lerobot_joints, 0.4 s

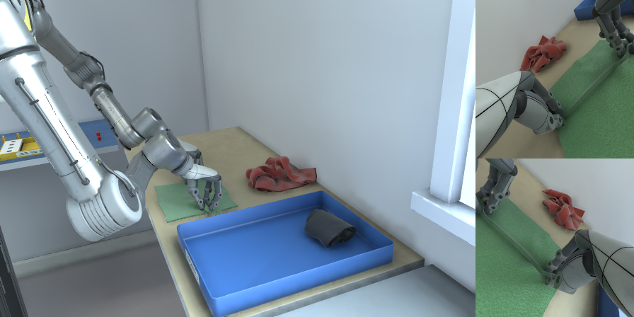R joints 17 17 -69 95 -14 -69 70, 477 15 18, 2 0 -100, 98 17 2, 2, tips 16 37 135, 27 52 135, 6 58 136, -11 51 132. L joints 25 52 -81 106 -9 -48 85, 484 204 18, 2 -1 -100, -97 25 -2, 1, tips 17 -39 135, 24 -54 135, 7 -58 135, -11 -52 132. Torso joints 924. Base. Camera 198 -1016 571, 32 87 -37, 93 -37 -6
{"right_j1.pos": 17.5, "right_j2.pos": 16.5, "right_j3.pos": -68.6, "right_j4.pos": 95.3, "right_j5.pos": -13.6, "right_j6.pos": -69.2, "right_j7.pos": 69.6, "right_grip.pos": 2, "right_thumb_x.pos": 16.3, "right_thumb_y.pos": 37.2, "right_thumb_z.pos": 134.8, "right_index_x.pos": 26.9, "right_index_y.pos": 52.0, "right_index_z.pos": 135.1, "right_middle_x.pos": 6.5, "right_middle_y.pos": 58.2, "right_middle_z.pos": 135.8, "right_ring_x.pos": -11.2, "right_ring_y.pos": 51.3, "right_ring_z.pos": 131.7, "left_j1.pos": 25.3, "left_j2.pos": 51.8, "left_j3.pos": -81.3, "left_j4.pos": 105.9, "left_j5.pos": -8.8, "left_j6.pos": -47.9, "left_j7.pos": 85.3, "left_grip.pos": 1, "left_thumb_x.pos": 16.5, "left_thumb_y.pos": -38.5, "left_thumb_z.pos": 134.8, "left_index_x.pos": 24.2, "left_index_y.pos": -53.8, "left_index_z.pos": 135.4, "left_middle_x.pos": 6.5, "left_middle_y.pos": -57.6, "left_middle_z.pos": 135.3, "left_ring_x.pos": -11.3, "left_ring_y.pos": -51.6, "left_ring_z.pos": 131.6, "t1.pos": 923.5, "forward.pos": 0.0, "left.pos": 0.0, "turn_left.pos": 0.0}

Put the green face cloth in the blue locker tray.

{"right_j1.pos": 17.8, "right_j2.pos": 16.7, "right_j3.pos": -68.1, "right_j4.pos": 99.1, "right_j5.pos": -12.7, "right_j6.pos": -73.0, "right_j7.pos": 68.2, "right_grip.pos": 0, "right_thumb_x.pos": 20.1, "right_thumb_y.pos": 68.8, "right_thumb_z.pos": 121.7, "right_index_x.pos": 20.1, "right_index_y.pos": 36.7, "right_index_z.pos": 127.5, "right_middle_x.pos": 5.8, "right_middle_y.pos": 48.5, "right_middle_z.pos": 131.3, "right_ring_x.pos": -11.2, "right_ring_y.pos": 51.9, "right_ring_z.pos": 131.6, "left_j1.pos": 26.7, "left_j2.pos": 53.8, "left_j3.pos": -81.9, "left_j4.pos": 110.2, "left_j5.pos": -7.1, "left_j6.pos": -50.6, "left_j7.pos": 85.1, "left_grip.pos": 0, "left_thumb_x.pos": 20.3, "left_thumb_y.pos": -69.8, "left_thumb_z.pos": 121.1, "left_index_x.pos": 20.9, "left_index_y.pos": -37.3, "left_index_z.pos": 127.6, "left_middle_x.pos": 5.8, "left_middle_y.pos": -49.2, "left_middle_z.pos": 131.3, "left_ring_x.pos": -11.3, "left_ring_y.pos": -52.1, "left_ring_z.pos": 131.5, "t1.pos": 923.3, "forward.pos": 0.0, "left.pos": 0.0, "turn_left.pos": 0.0}
